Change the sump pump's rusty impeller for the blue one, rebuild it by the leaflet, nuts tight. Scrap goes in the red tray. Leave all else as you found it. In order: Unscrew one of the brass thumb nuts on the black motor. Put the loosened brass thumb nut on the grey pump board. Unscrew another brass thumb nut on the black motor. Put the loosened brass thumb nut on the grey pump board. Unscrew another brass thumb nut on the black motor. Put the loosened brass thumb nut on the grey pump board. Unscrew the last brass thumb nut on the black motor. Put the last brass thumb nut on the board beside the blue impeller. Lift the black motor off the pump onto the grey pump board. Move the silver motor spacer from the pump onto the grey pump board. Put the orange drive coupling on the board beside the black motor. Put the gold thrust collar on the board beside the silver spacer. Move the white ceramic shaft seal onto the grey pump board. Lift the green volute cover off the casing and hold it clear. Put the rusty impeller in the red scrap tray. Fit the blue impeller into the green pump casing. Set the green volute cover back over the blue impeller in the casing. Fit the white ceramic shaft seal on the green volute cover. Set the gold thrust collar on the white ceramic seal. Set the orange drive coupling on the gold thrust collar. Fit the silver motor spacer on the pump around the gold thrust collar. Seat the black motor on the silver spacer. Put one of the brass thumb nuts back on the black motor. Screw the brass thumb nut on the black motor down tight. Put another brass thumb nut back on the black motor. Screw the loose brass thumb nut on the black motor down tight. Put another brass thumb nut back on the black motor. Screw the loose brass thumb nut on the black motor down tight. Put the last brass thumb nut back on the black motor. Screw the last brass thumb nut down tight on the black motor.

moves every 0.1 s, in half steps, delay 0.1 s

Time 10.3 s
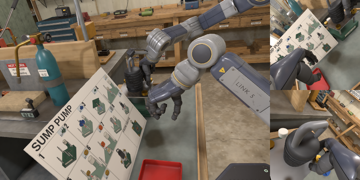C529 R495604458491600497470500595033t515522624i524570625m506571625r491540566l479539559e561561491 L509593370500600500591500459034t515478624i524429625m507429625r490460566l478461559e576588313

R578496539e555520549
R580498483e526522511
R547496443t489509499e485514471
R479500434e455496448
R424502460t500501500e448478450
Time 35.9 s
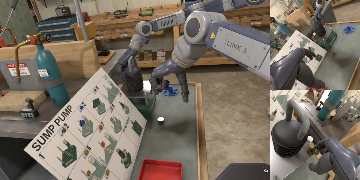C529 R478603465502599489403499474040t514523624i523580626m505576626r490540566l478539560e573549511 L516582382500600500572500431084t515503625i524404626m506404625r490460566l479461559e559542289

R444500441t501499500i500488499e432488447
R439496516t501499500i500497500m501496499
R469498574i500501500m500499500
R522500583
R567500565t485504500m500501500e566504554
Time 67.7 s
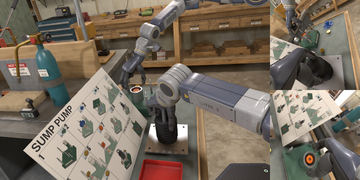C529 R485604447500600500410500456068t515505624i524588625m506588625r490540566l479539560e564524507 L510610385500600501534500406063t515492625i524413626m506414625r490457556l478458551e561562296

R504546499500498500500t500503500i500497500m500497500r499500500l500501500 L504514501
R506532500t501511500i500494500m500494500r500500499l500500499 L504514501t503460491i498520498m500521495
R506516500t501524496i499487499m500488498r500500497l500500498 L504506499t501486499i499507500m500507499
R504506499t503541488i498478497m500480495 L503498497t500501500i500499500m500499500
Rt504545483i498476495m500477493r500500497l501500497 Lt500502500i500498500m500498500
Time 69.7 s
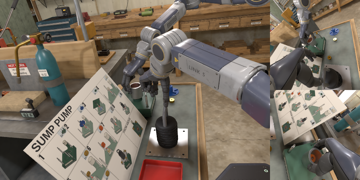C529 R485606446500600500410500455048t517517624i525580625m506580625r490543556l478542551e563527507 L507589394500600500539500408063t515489624i523408626m506416625r490460566l479461560e551550299

R508438515e517470513 L460518599500488500500t500496500i500511500m500505500
R512462530e524484519 L462520597499486502500t500498500i500512500m500504500
R521504552e534508528 L461520599501486502500t500502500i500506500m500501500
R525540572e542534535 L461524599501488502500t501489499i500503500m500507499r500500499l500500499
R528558579e545542533 L460528597501488502500t500498500i500503500m500501500r500501500l500501500
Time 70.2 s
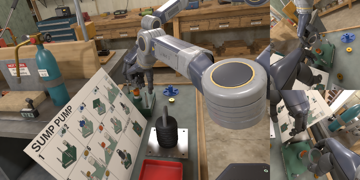C529 R489600458500600500411500455048t517517624i525580625m506580625r490543556l478542551e572524514 L494595424501600500550500414043t515481624i523421625m506426625r490460566l479461560e533548328

R528560579 L461534595501486502500t501489498i500507499m500506498r500500499l500500499
R527562574 L462540591499486502500t500503500i500503500m500498500r500500501l500500501
R525562565 L466542582499488502500
R519562543e523546507 L481530546t499506501
R510556522e507536498 L495512511
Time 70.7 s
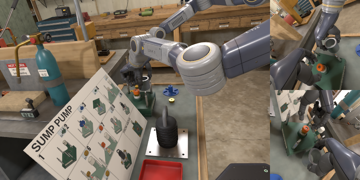C529 R495616476500600500410500456048t517517624i525580625m506580625r490543556l478542551e582535520 L486604446501600499559499419038t515479624i523425625m506426625r490460566l479461560e531549351

R503532505 L500502494501498502500l500500499
hold
Rt503547481
R502496499
hold
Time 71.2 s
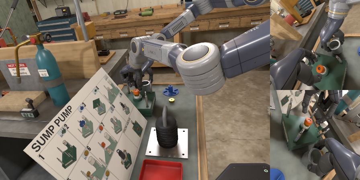C529 R495622478500600500411500455048t517517624i525580625m506580625r490543556l478542551e583540520 L485605446500600500560500420041t515481624i523425625m506426625r490460566l478461559e531550353

hold
R501496496 L501498496
R502496494
hold
hold
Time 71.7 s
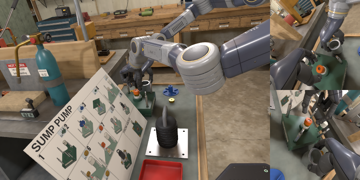C529 R495622477500600500410500455048t516517624i525580625m506580625r490543556l478542551e583540520 L485605446500600500560500420041t515481624i523425625m506426625r490460566l478461559e531550353

R501496498
hold
R501502498t502540486i496477495m499479494 L503506497t500499500
R502510499t502535489i497480496m500482495 L503520497t500493499i500503499m500503499r500500499
R503512497t501531491i497482497m500483496 L503528497t500497500i500503500m500503500e503508505
R502510499t501528493i498484498m500484497 L502524499t500496500i500502500m500502500
R502506499t500515498i499492499m500492499 L502516499t501491499i500504500m500504500r500500497l501499498
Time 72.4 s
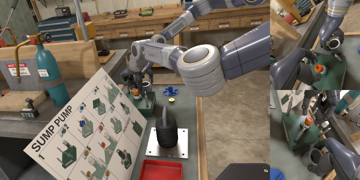C529 R495624477500600500411500455048t516517624i524580625m506580625r490543556l478542551e583541519 L485609446500600500560500420034t515477624i523428625m506428624r490460566l478461559e531551353

R502504499t500501500i501500500m500500499 L503508497t500497500i500504500m500504500r500500501l501500500
Rt500499500i500502500m500502500 Lt500498501i500504501m500504501r500500501l500500501
Rt500499500i500503500m500503500 Lt499504501i500504501m500504501
Rt500498500i499504500m500503500 Li500505500m500504500
Rt500490499i499507500m500507500r500499502l500499501 L502496499i500507500m500501500
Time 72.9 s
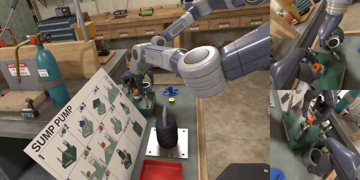C529 R495626477500600500411500455053t516514624i525582625m506582625r490543556l478542551e583542519 L485611446500600500560500420026t515473624i523433626m506433626r490460566l479461559e532552353

R501498496t500489499i500508500m500509500r500497503l500500503 Lt500493499i500504499m500503499
Rt500493500i500504500m500505500r500498506l500499504 L503496497t501484496i499507497m500506497r500500498l501500498
Ri500499500m500499500r500499504 L503494497t502478494i498510496m500510496r500500497
Rt499501501l501498505 L503492497t501486496i499508497m500507497r500500497l501500497
Rr500500502l501498503 L501490496r500500497
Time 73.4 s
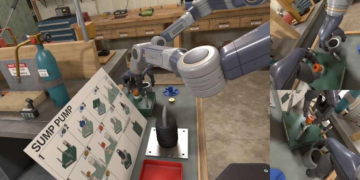C529 R495626477500600500411500455070t516504624i524589626m506589625r490540561l478540555e583542519 L485610446500600500560500420021t515471624i524436625m506435625r490460564l479461558e532552353

Rt500501500r500500502l501499503 L501490496t501488497r500500497l501500498
R502480499t500508500i500492500m500492500r500500504 L503482497r500500497l500500498
R501452496t500510500i500489500m500488500 L503470497
R496432478t500511500i500489500m500488500l500500501e491454504 L509460490r500500497l500500498
R488430449t500510500i500495500m500495500e467446491 L522456479
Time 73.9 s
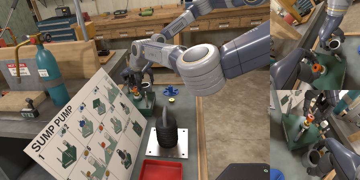C529 R495621477500600500410500455055t515511625i524581626m506581625r490540566l479539559e584540520 L485606446500600500560500420021t515472624i524437625m507435625r490460560l479461555e531550352

R477442421t500503500i500495500m500503500e450452478 L542466462t502487496i498507498r500499498l500499498
R471462404t500503500i500496500e436468463 L560490442e505504431
R469474398t500503499m500496499e430480453 L573512433501496498500t502485496l500499499e514516423
R467476395t501512498i499495499m500489499r500500498l500500498e430484447 L575520432501490498500t502483495i499509497m499508497r499499499l500499499e521524427
R477482419t500501500i500499500m500495500r499500500l501500500e448490456 L577530433501484498500t502481494i499510497m499509497e527534433
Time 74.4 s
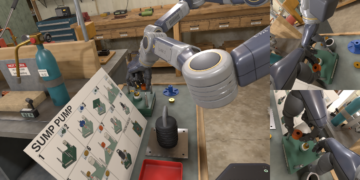C529 R487607454500600500411501455038t515521624i524572626m506576625r490540566l479539560e566527510 L499602433500600500561501421021t515472624i524436625m506435625r490459557l478459552e533552333

R492490462t500503500i500498500r499500500 L574538436500480500500t502480494r500499499l500499499e533538441
Rt499495501i500502501r500500501l500500501 L571544439498478499500r500498499
Ri500502500 L569550441498478499500
R502500501t500497500 L564556443498480499500
L559560446500480500500t501483495m500508497e552548463
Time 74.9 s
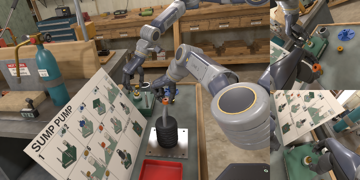C529 R485606446500600500410500455035t515522624i524572626m506573625r490540566l479539560e563526507 L517612417500600500574501433020t515471624i524436625m506435625r490457556l478458551e542562320

L547562457500482500500t501485496i498508498e547542474
L530560475498486499500t501487496i498507498m500506498e536536489
L515546490498492499500e521524498
L507522498
hold
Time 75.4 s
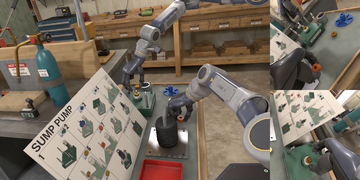C529 R485606446500600500411500455037t515521624i524573625m506573625r490540566l478539560e563526507 L528628408500600500583500445021t515471624i524436625m506435625r490457556l478458551e554573314

hold
L501498498
R502510499t500502500i500499500m500499500 L501504498t500488497i499507498
R504528501t500507499i500497499m500497499r500500499l500500499 L501512498t500489497i499506498m500505498
R504538501t500502500i500499500m500499500r501500500 L502514499t500490497
